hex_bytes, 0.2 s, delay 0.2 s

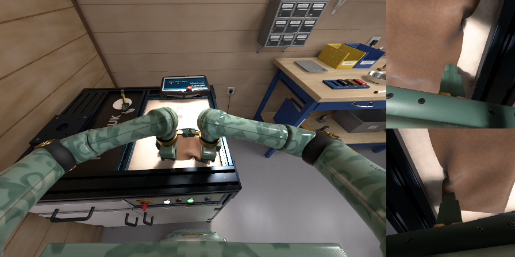R 45 474 256, -6 100 0, 3 0 100, 0. L -79 474 262, 5 100 0, -2 1 -100, 0. Base. Head 0 49. Camera 1388, 0 75 66, 100 0 0

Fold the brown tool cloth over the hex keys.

7F77CE800800800800FFC7ED8447FF800800800FFF800800800800800
